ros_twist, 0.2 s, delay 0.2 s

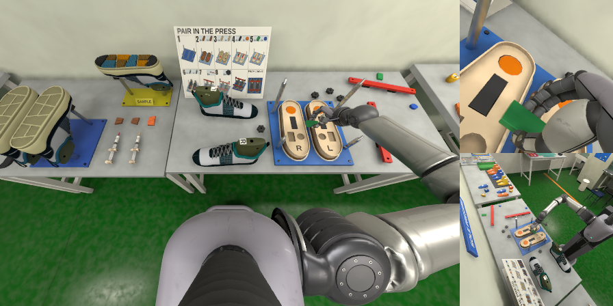R 493 -353 903, 2 23 -97, 99 -12 -1, 23, tips 12 19 104, 20 55 105, 5 55 105, -9 36 47. Base. Head 0 66. Camera 110 -3 1442, 41 0 -91, 0 -100 0

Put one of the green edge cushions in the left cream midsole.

twist: {linear: {x: -0.024, y: -0.085, z: -0.005}, angular: {x: 0.01, y: -0.01, z: -1.00}}
gripper: {position: 0.008}
thumb: {thumb_x: 0.000, thumb_y: 0.000, thumb_z: 0.000}
index: {index_x: 0.000, index_y: 0.000, index_z: 0.000}
middle: {middle_x: 0.000, middle_y: 0.000, middle_z: 0.000}
ring: {ring_x: 0.000, ring_y: 0.000, ring_z: 0.000}
cmd_vel: {linear: {x: 0.000, y: 0.000}, angular: {z: 0.00}}
head: {pan: 0.00, tilt: 0.00}
